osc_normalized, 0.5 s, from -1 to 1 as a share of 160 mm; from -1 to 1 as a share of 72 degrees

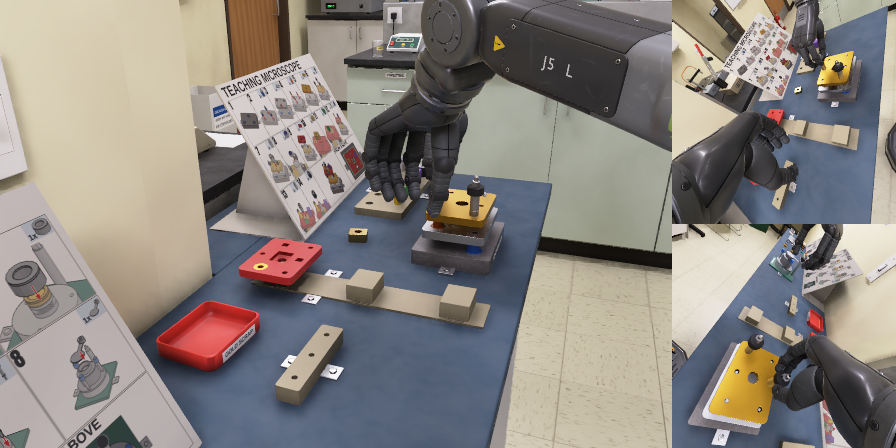R 458 -2 132, 0 -1 -100, 19 98 -1, 19, tips 15 29 124, 24 61 125, 6 64 125, -10 40 61, -21 40 55. L 419 299 203, 0 0 -100, -71 71 0, 36, tips 15 -21 124, 21 -72 125, 4 -72 125, -12 -73 122, -27 -75 109. Base. Camera 265 906 439, 36 -85 -40, -92 -38 -2

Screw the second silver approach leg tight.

[-0.001, 0.005, -0.003, -0.002, 0.000, -0.604, 0.93, 0.000, 0.006, -0.003, 0.001, -0.007, -0.004, -0.001, -0.006, 0.000, 0.000, 0.003, -0.009, -0.006, 0.005, -0.015, 0.000, 0.002, 0.000, 0.000, 0.000, 0.000, 0.26, 0.000, 0.000, 0.000, 0.000, 0.000, 0.000, 0.000, 0.000, 0.000, 0.000, 0.000, 0.000, 0.000, 0.000, 0.000, 0.000, 0.000, 0.000]
